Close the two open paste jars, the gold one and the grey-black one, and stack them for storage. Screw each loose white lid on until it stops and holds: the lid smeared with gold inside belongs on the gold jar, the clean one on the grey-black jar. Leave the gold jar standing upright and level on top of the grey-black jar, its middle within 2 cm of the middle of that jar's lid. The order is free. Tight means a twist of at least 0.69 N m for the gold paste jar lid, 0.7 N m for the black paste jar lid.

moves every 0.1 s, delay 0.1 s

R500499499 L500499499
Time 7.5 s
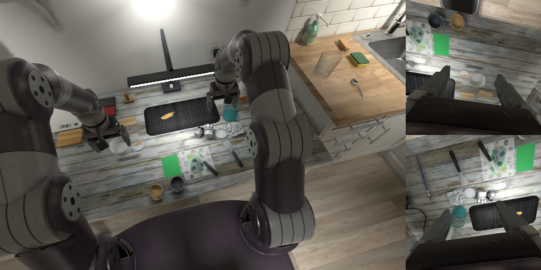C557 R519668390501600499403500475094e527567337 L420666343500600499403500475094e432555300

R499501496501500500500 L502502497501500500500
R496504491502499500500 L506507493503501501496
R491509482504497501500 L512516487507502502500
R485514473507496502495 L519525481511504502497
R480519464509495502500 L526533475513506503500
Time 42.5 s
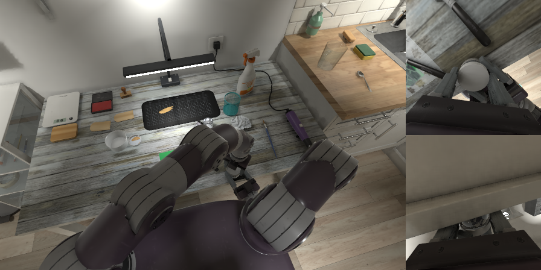C557 R530717344451500587413500451060e569649301 L532713343500600500586500449063e499605307

hold
L499499499
hold
R500499498 L499497499
R501499496 L499494499
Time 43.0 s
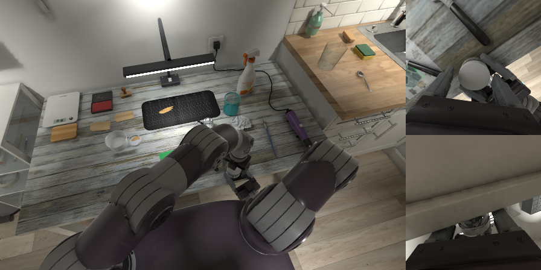C557 R530716344447500585415500447072e570649301 L531713342500600500584500446080e499604307

R503498493 L496489500500496499500
R505497490 L491485502501490499500
R507495487 L482484505502479498500
R507493486 L472485508503467496500
R506489487 L464486510504457493500
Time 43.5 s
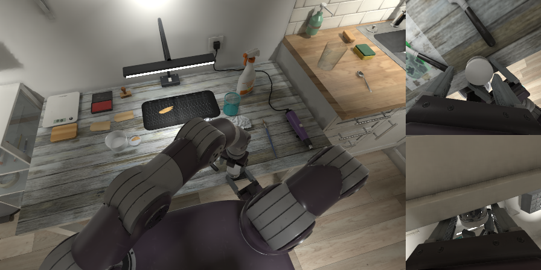C557 R533715339447500585415499447072e575647295 L526707344502600503594499467080e494594309

R505485490 L458488512504450492500
R504481495500501499500 L456490513504447491500
R502478500499502500500 L457491513503447491500
R499479509496504500500 L457490513503448490492
R497480519494507500500 L455490513503447488500
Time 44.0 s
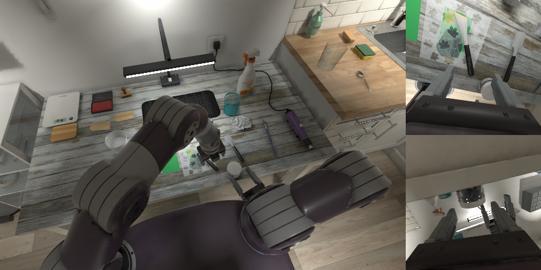C557 R535706337450502586414499450072e578636294 L504701351510598516580482557080e479583312

R495482527491510500500 L454491514503447487492
R494484533489512499500 L453491514503447486500
R493486537488514497503 L451492515503447484492
R492485538487516495500 L446495516504449483500
R491483537488516495500 L443499516506452483492
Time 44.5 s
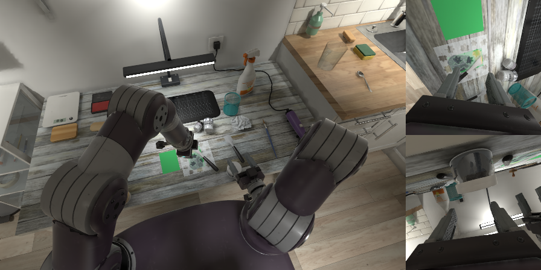C557 R533698354469522592405493469075e557616318 L480696359511593534488467594056e463578313

R491481535490514496500 L442503516507454485500
R490477531494512499500 L441506517508456485491
R488472527498510504500 L439508518509456484500
R485467524502507509503 L436508518510457483492
R482462521506503513500 L436508517511458483500
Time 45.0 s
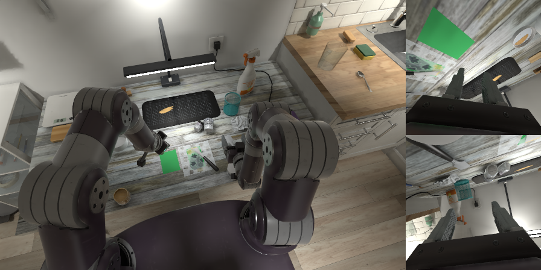C557 R529686371489535593401491491076e534597324 L448699369502585552414474544030e445585317

R480459519508501516500 L440508516512461484492
R481459518508500518500 L448507514511467486500
R481459517509499518500 L459505511509475489492
R481458517509498518500 L473502507507484493500
R482461516508498517500 L485501504504491497500
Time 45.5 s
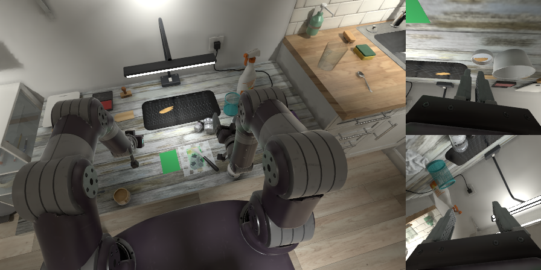C557 R518665382482517597408462490078e529585321 L421703376488576564401498483014e432594318

R485466513506498515500 L494500502
R488473510505498512503
R493482506503499508500
R496489503502499504500
hold
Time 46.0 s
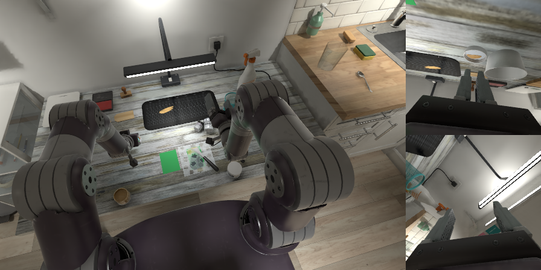C557 R512651388478504597419443484081e528580319 L418704377485574565402500478014e431594318

hold
hold
R500499499
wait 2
L499507503
L499516508
L498523511
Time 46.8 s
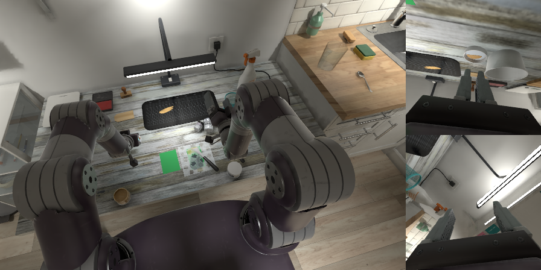C557 R512650388477503597420443483081e528580319 L418706378485574565402500479014e431598320

L498526511
L499522507
L501515501
L503507497501501500500
L507502495
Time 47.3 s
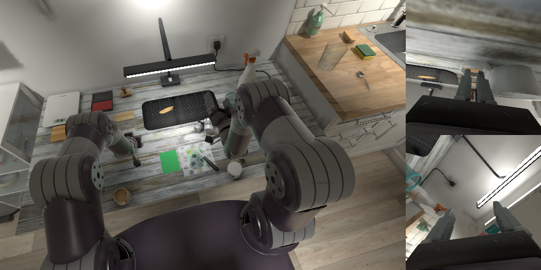C557 R512650388477504597420443483081e528580319 L418717382486575565402500479014e431609321

L510500494500502500500
L513500493500503500500
L514500493500503500500
L515500493500503500500
L514500492500503500500
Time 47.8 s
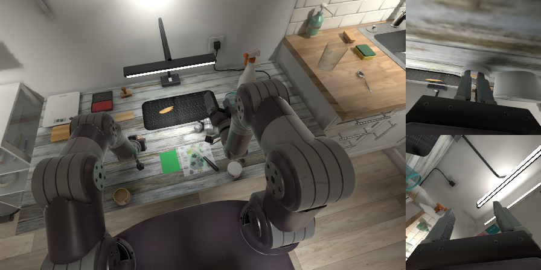C557 R512650388477503597420443483081e528581319 L424717379488574566401500483014e434608321

L512499494
L504494498
L497490501500500499503
L496486502
L497484501500500500540
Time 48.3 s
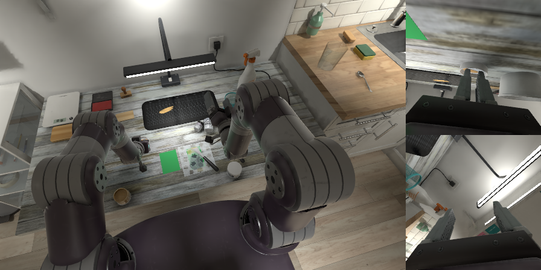C557 R512650388477503597420443483081e528580319 L426715378490574566401500485017e435604321

L500488499500500500540
L502493497500500500527
L502496498
hold
hold
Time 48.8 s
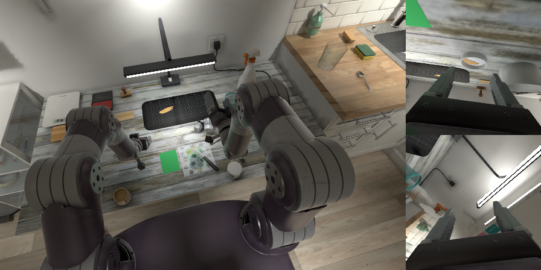C557 R512650388477504597420443483081e528580319 L426711378490574566401500485074e435601320

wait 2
L500503503
L499507506
L499510509
L499513510
L499512506
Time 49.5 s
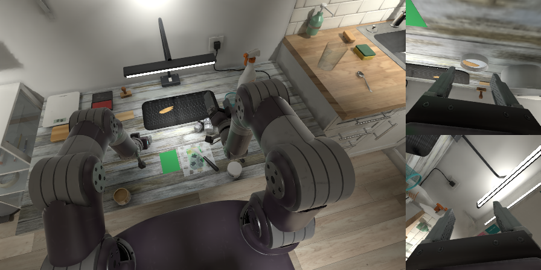C557 R512650388477504597420443483081e528580319 L426715381490574566401500485074e435607322

L500508502
L500505500
L500503500
L500501500
hold
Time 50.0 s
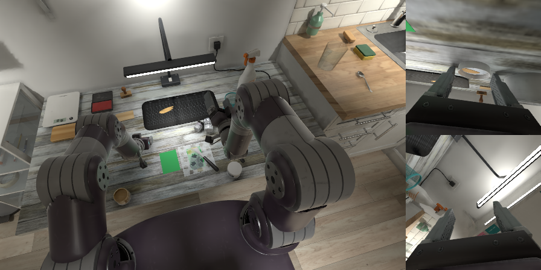C557 R512650388477504597420443483081e528580319 L426719383490574566401500485074e435610322

hold
L500499499500500500460
L500499499500500500460
L500499499500500500460
L500499499500500500490
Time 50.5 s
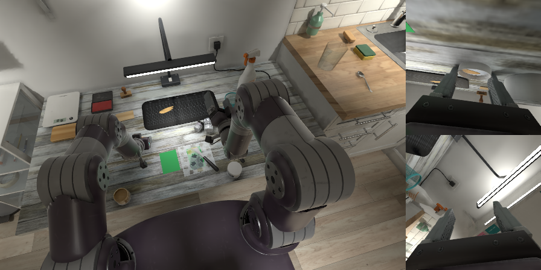C557 R512650388477504597420443483081e528580319 L426719383490574566401500485063e435610322

L500499499500500500490
L500499499500500500490
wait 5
Le500502497
hold
R499499499501499501500e500500501 L500497499e501501494
R497498499501497503500 L500492498
R492497499502494505500 L501485496
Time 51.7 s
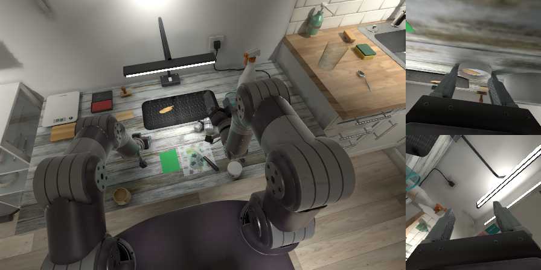C557 R511649388475502597421442481081e528580319 L426717382490574566401500485063e436609320

R487495499504489507500 L501475494
R483495498504485509500 L503466492498498498500
R479494497504481511500 L506457491495495494500
R477493497504479512500 L509451491491492491500
R477493497504478511500 L513449490486488488500
